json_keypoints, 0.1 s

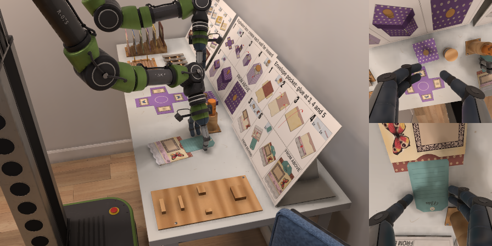R 515 -102 798, 3 3 -100, -15 99 2, 69, tips 0 -44 146, 12 43 147, -12 43 147. L 580 154 946, 1 0 -100, -31 -95 0, 36, tips 0 27 145, 12 -26 146, -12 -26 147. Base. Camera 260 -1128 1609, 16 80 -57, 98 -21 -3
{"right": {"points": [511.2, -105.4, 917.8, 521.8, -146.3, 796.9, 508.2, -57.9, 798.9], "thumb": [0.0, -43.7, 145.9], "index": [11.5, 42.8, 146.9], "middle": [-11.5, 42.9, 147.0]}, "left": {"points": [578.8, 154.6, 1065.6, 571.7, 127.5, 945.6, 588.7, 180.7, 945.6], "thumb": [0.0, 27.1, 145.5], "index": [11.5, -25.6, 146.2], "middle": [-11.5, -26.1, 146.6]}, "base": [0.0, 0.0, 0.000]}

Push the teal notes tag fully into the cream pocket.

{"right": {"points": [511.4, -109.6, 918.0, 522.9, -154.9, 797.0, 507.8, -57.4, 799.2], "thumb": [0.0, -48.7, 145.9], "index": [11.5, 47.2, 146.7], "middle": [-11.5, 47.5, 146.7]}, "left": {"points": [578.5, 154.7, 1065.7, 571.4, 127.4, 945.7, 588.5, 180.9, 945.7], "thumb": [0.0, 28.0, 145.4], "index": [11.5, -25.7, 146.1], "middle": [-11.5, -26.2, 146.6]}, "base": [0.0, 0.1, 0.000]}
